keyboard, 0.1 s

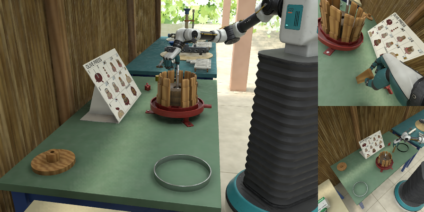R 81 423 1628, 5 100 -6, -75 0 -66, 16, tips 15 25 124, 15 68 125, 6 44 74, -10 40 66, -22 39 59. Base. Camera 560, 0 36 93, 100 0 0

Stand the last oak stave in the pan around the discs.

> i1 e5 x5 thumb 1 5 0 index 0 -4 0 little 1 0 0
